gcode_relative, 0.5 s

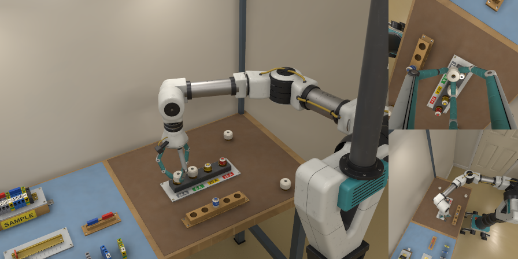R 564 129 93, -1 0 -100, 99 -13 -1, 30, tips 0 -21 198, 19 11 198, -19 11 199. Base. Camera -414 663 1090, 69 -43 -59, -56 -83 -5

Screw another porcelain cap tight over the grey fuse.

G91 G1 X27.7 Y-10.5 Z-3.2 A-0.2 B0.0 C30.8 S15.1
